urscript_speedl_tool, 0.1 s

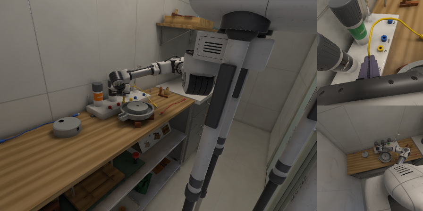R -190 420 1023, 5 68 73, 99 3 -10, 3. Base. Camera 1325, 4 43 90, 100 -10 0

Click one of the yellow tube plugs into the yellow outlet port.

speedl(in_tool([0.000, 0.000, 0.000, 0.00, 0.00, 0.00]), a=5)
rq_move(255)
set_base([0.000, 0.000, 0.00])
